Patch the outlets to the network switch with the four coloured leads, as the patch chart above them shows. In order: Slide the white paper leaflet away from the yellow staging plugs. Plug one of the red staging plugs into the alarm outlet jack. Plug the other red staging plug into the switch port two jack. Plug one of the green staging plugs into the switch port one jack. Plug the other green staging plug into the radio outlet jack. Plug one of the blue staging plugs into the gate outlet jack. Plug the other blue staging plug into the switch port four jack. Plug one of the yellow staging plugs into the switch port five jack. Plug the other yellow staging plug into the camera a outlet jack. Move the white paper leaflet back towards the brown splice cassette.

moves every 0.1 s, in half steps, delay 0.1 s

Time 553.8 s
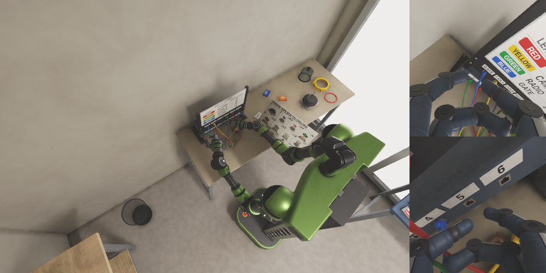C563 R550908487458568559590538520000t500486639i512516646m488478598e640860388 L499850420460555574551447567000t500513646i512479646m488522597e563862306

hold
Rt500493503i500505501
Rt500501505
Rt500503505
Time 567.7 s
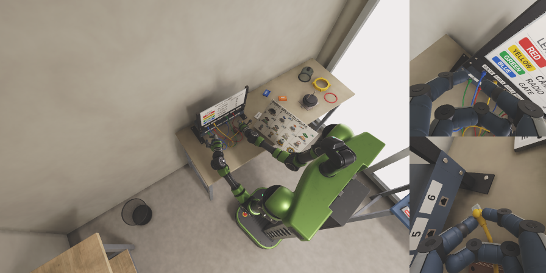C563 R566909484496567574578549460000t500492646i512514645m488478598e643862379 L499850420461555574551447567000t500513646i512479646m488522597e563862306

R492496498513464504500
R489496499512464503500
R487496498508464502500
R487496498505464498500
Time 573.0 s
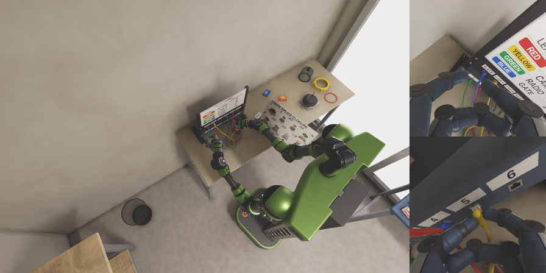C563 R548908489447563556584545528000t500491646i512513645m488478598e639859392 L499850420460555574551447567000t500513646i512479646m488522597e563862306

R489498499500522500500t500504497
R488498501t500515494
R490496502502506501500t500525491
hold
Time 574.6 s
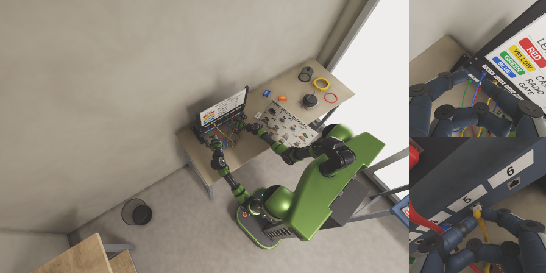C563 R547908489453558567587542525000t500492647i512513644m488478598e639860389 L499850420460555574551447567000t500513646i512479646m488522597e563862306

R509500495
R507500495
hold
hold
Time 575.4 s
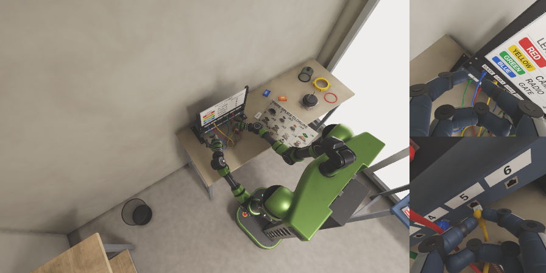C563 R549908488450558564586542529000t500491647i512513645m488478598e640860389 L499850420460555574551447567000t500513646i512479646m488522597e563862306

Rt500499499
Rt500504498
Rt500508498
hold
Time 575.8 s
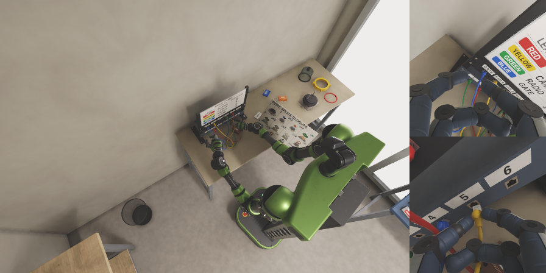C563 R549908488450558564586542529000t500486647i512513645m488478598e640860389 L499850420460555574551447567000t500513646i512479646m488522597e563862306

hold
Rt500501500
Rt500501500
hold
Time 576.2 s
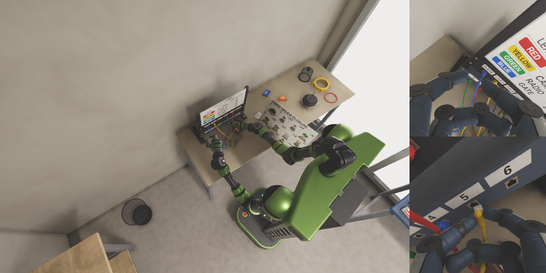C563 R549908488450558564586542529000t500490646i512515645m488478598e640860389 L499850420460555574551447567000t500513646i512479646m488522597e563862306

Rt500503500
Rt500504499
Rt500506499i500489499
Rt500506498i500478489
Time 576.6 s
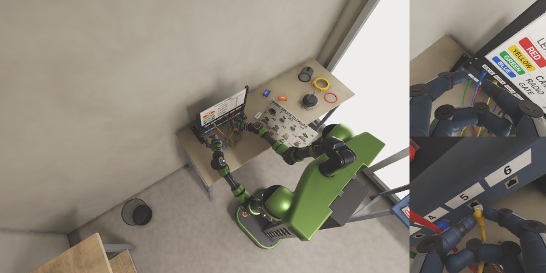C563 R549908488450558564586542529000t500489647i512515645m488478598e640860389 L499850420460555574551447567000t500513646i512479646m488522597e563862306

Rt500506497
Rt500508496
Rt500512494
Rt500515492
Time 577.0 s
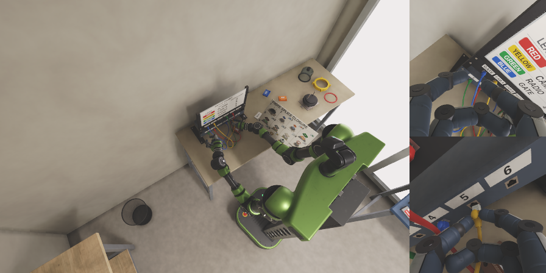C563 R549908488450558564586542529000t500487648i512510644m488478598e640860389 L499850420460555574551447567000t500513646i512479646m488522597e563862306

Rt500518490
hold
hold
hold
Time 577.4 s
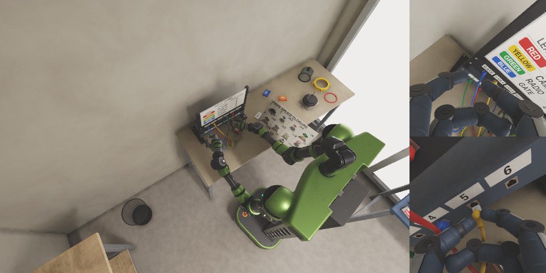C563 R549908488450558564586542529000t500489646i512512644m488478598e640860389 L499850420460555574551447567000t500513646i512479646m488522597e563862306

Rt500500502i500494503
Rt500500503i500487501
Rt500501504i500487501
Rt500506501i500487500
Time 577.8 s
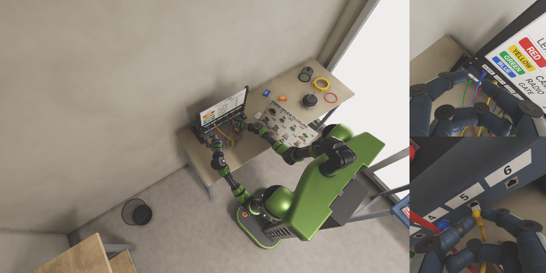C563 R549908488450558564586542529000t500487648i512512647m488478598e640860389 L499850420460555574551447567000t500513646i512479646m488522597e563862306

Rt500511498i500485498
Rt500516493i500484495
hold
hold
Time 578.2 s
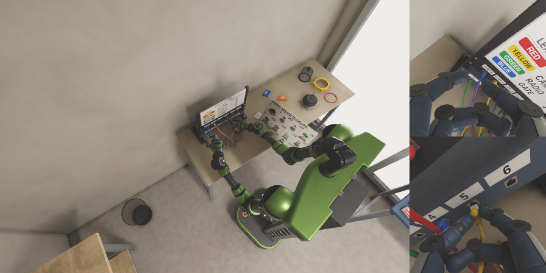C563 R549908488450558564586542529000t500486651i512509651m488479598e640860389 L499849420460555574551447567000t500513646i512479646m488522597e563862306

Rt500505494i500504497
Rt500506493i500508498
Rt500506491i500507498
Rt500506494i500505499
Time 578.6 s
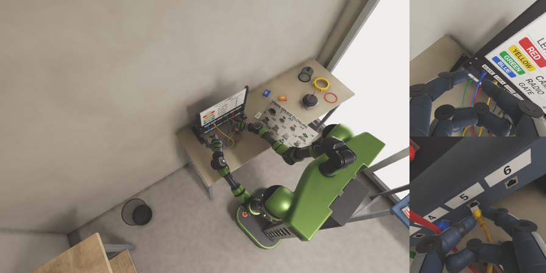C563 R549908488450558564586542529000t500490645i512516650m488478598e640860389 L499850420460555574551447567000t500513646i512479646m488522597e563862306

Rt500503499i500503499
Rt500498506i500503499
R501498498501498498500t500496507i500503499
R502496496503492493500t500495504i500502499
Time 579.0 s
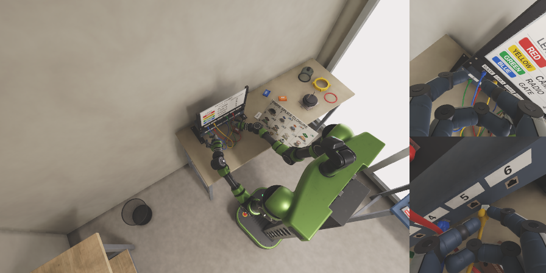C563 R549908488450558564586542529000t500495641i512521649m488478598e640860389 L499850420460555574551447567000t500513646i512479646m488522597e563862306

R502496496509484486500
R502496496511480483500t500498499
R502496496512478479500
R504496495512478479500
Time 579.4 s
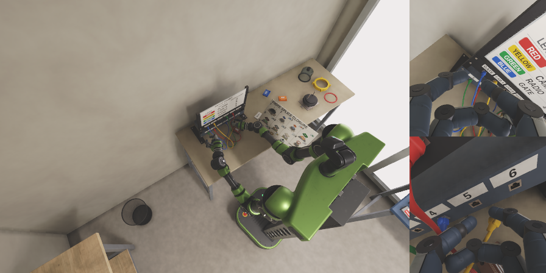C563 R549908488449559563586535537000t500490646i512523648m488478598e640860390 L499850420460555574551447567000t500513646i512479646m488522597e563862306

R504494495512478479500
R503494495512478479500
R502494496511478481500
R503496499508478488500
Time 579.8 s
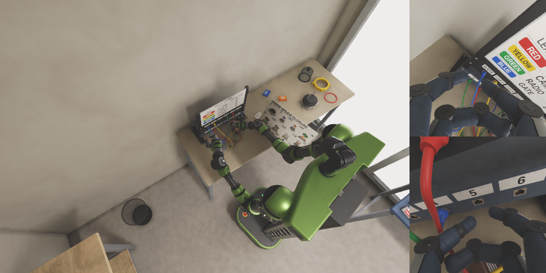C563 R549908487448561561584521551000t500489645i512523648m488478598e640860391 L499850420460555574551447567000t500513646i512479646m488522597e563862306

R504496500504476495500
R504496502501478498500
R503496504500482500500
R501498503500488500500
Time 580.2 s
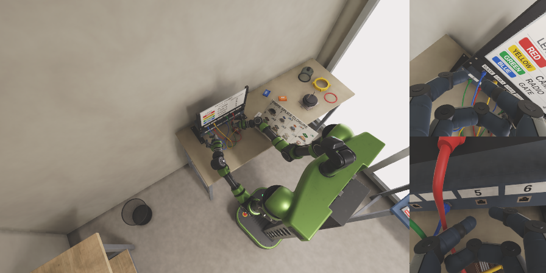C563 R549907487444561556578514561000t500489645i512523648m488478598e639858395 L499850420460555574551447567000t500513646i512479646m488522597e563862306

hold
R501498498
hold
hold
R508498497
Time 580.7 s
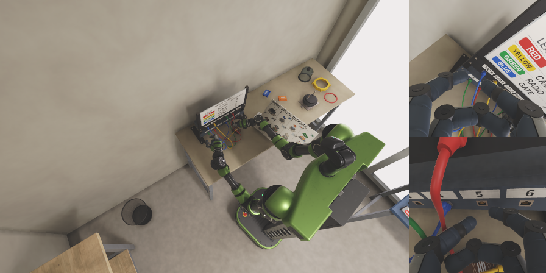C563 R549907487441561552573514567000t500489645i512523648m488478598e638858397 L499850420460555574551447567000t500513646i512479646m488522597e563862306

R517496497
R530494497
R540494495
R545494495499504502500
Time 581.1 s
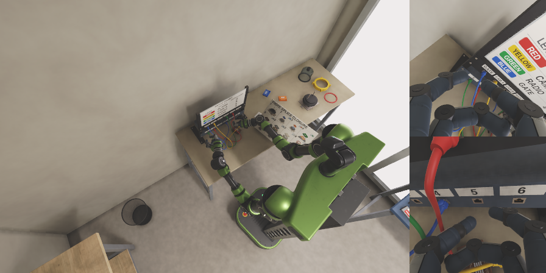C563 R553907487441561552573514567000t500489645i512523648m488478598e640858396 L499850420461555574551447567000t500513646i512479646m488522597e563862306

R542494496500508504500
R533496496502516510500
R524496496504522515500
R516498494505528518500
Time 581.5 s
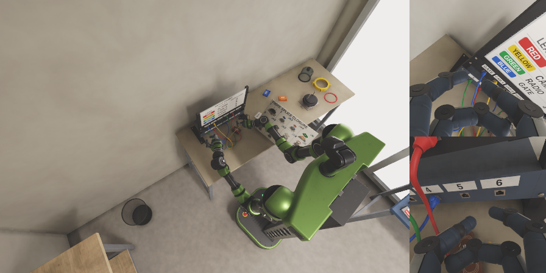C563 R560906487442559556577517562000t500489645i512523648m488478598e643860391 L499850420460555574551447567000t500513646i512479646m488522597e563862306

R513496495504532520500
R513498495502534519500
R513498495500534518500
R513498495501534516500
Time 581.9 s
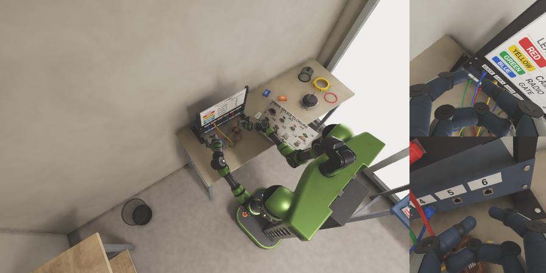C563 R562905487448552568585525547000t500489645i512523648m488478598e647862384 L499850420460555574551447567000t500513646i512479646m488522597e563862306

R515498496499534515500
R515496496498534514500
R515496496498534514500
R514496494496536513500
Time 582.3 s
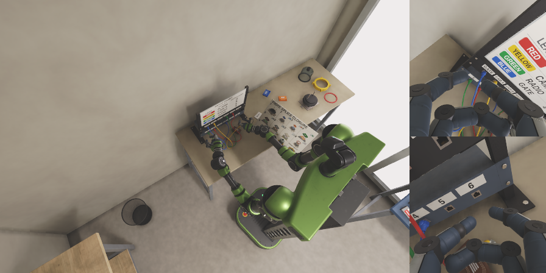C563 R565905487458548577590534528000t500489645i512523648m488478598e649863378 L499850420460555574551447567000t500513646i512479646m488522597e563862306

R514496494495536511500
R513496495493536510500
R512498494491536509500
R509502495489536508500
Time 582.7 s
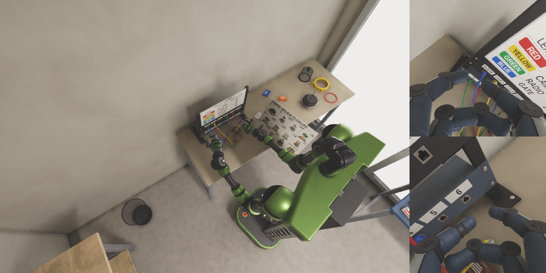C563 R567905486473549583591541506000t500489645i512523648m488478598e650864375 L499850420460555574551447567000t500513646i512479646m488522597e563862306

R503504495488534506500
R497506496487532505500
R492508494486528502500
R490508493482528500500
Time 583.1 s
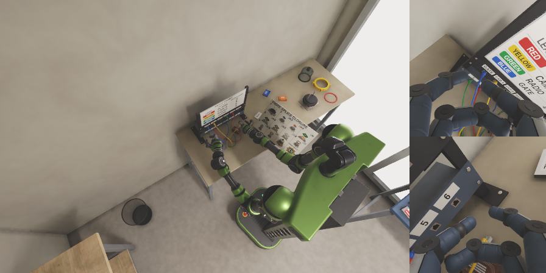C563 R568906486488554583588544484000t500489645i512523648m488478598e648863375 L499850420460555574551447567000t500513646i512479646m488522597e563862306

R490508493480530499500
R489510495479530498500
R489508495479530498500
R491508496478530496500
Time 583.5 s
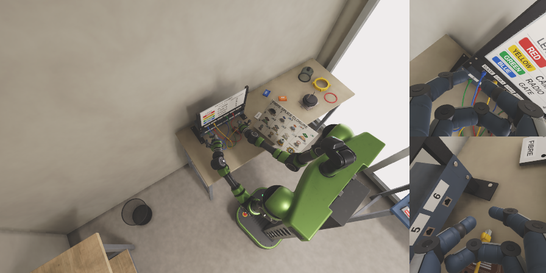C563 R566908485503564577584540463000t500489645i512523648m488478598e644863378 L499850420460555574551447567000t500513646i512479646m488522597e563862306

R491508496476528495500
R490506497474528494500
R490508497475526492500
R490506497473526491500
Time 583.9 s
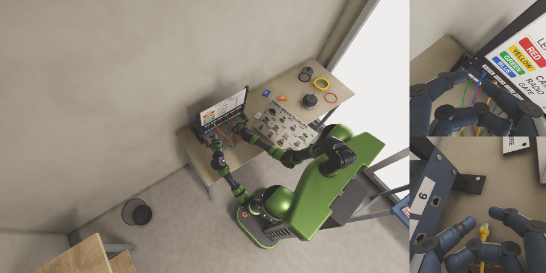C563 R565910484518574565577531444000t500489645i512523648m488478598e636861383 L499850420460555574551447567000t500513646i512479646m488522597e563862306

R490506497474524490500
R492504498472522489500
R493506497471522486500
R495504497471520486500
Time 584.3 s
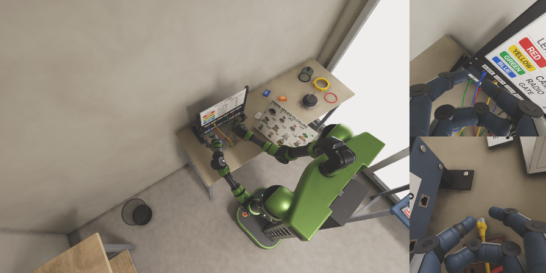C563 R563912484531582548569515429000t500489645i512523648m488478598e627857390 L499850420460555574551447567000t500513646i512479646m488522597e563862306

R494504499472518484500
R496502500477514487500
R496500498483510489500
R499500497490506493500
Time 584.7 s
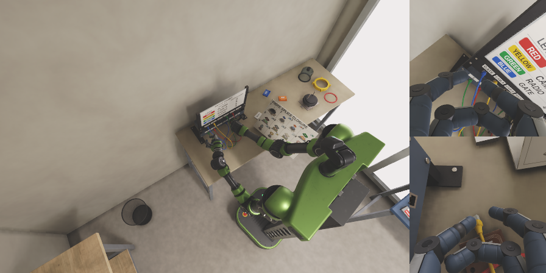C563 R562913483543585531562498421000t500489645i512523648m488478598e617850398 L499850420460555574551447567000t500513646i512479646m488522597e563862306

hold
hold
hold
Rt500495500i500498497
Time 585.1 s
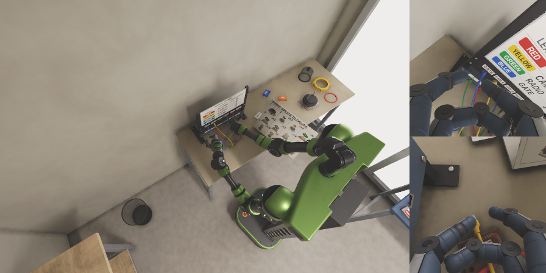C563 R562913483545585528560494420000t500489645i512523648m488478598e614848400 L499849420460555574551447567000t500513646i512479646m488522597e563862306

Ri500497498
Ri500497499
hold
Ri500499501
hold
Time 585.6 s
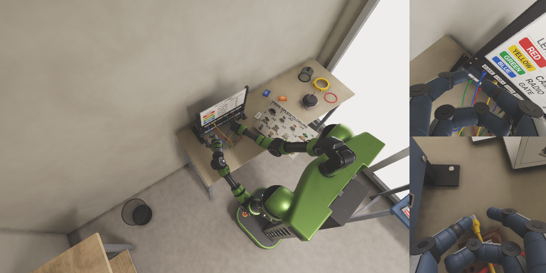C563 R562913483545585528560494420000t500484646i512520646m488478598e614848400 L499850420460555574551447567000t500513646i512479646m488522597e563862306

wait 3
R498500499
R495504497501498498500
R488510497505496498500
R485516495507494499500
R487518496507494499500
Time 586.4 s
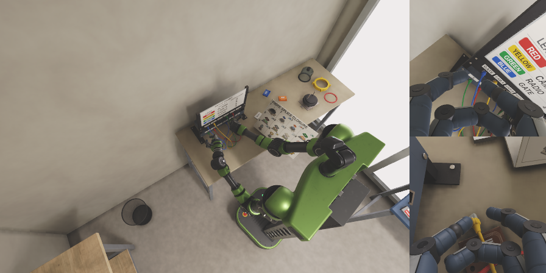C563 R561914483545584530561495421000t500484646i512520647m488478598e614848400 L499850420460555574551447567000t500513646i512479646m488522597e563862306

R492516494505496498500
R496514494
R501514494
R503512495
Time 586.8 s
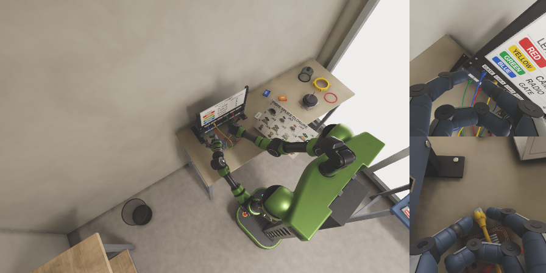C563 R559917482545583534563498423000t500484646i512520647m488478598e612847400 L499850420460555574551447567000t500513646i512479646m488522597e563862306

R501510494
R500506496
R500504496
hold
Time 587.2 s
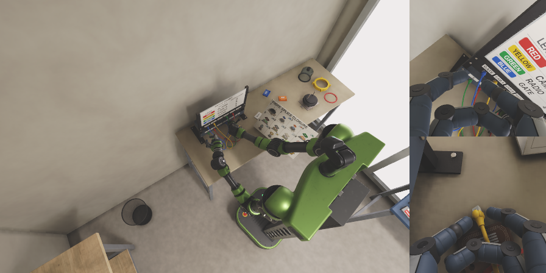C563 R559920482545583534563498423000t500484646i512520647m488478598e612847400 L499850420460555574551447567000t500513646i512479646m488522597e563862306

hold
hold
hold
R500498496504506502500
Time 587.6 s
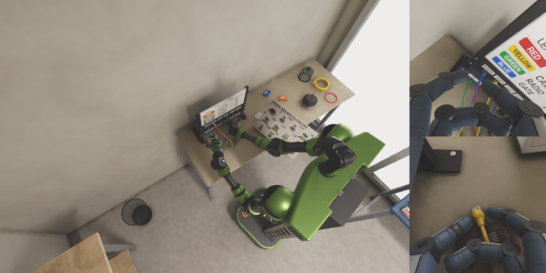C563 R559920481545583534563498423000t500484646i512520647m488478598e612847400 L499850420460555574551447567000t500513646i512479646m488522597e563862306

R498498495507510503500
R498498495507510503500
hold
hold
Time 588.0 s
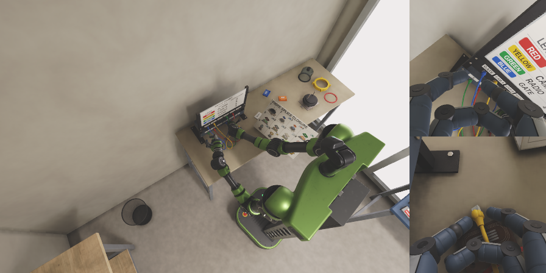C563 R559920481545583534560500420000t500484646i512520647m488478598e611846399 L499850420460555574551447567000t500513646i512479646m488522597e563862306

R503498499
hold
hold
hold
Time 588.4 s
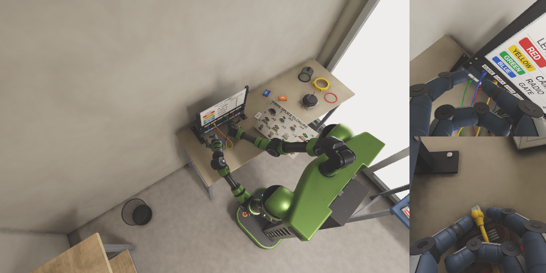C563 R559920481545582534559502419000t500484646i512520647m488478598e611846399 L499850420460555574551447567000t500513646i512479646m488522597e563862306

hold
R504498497
hold
hold
hold
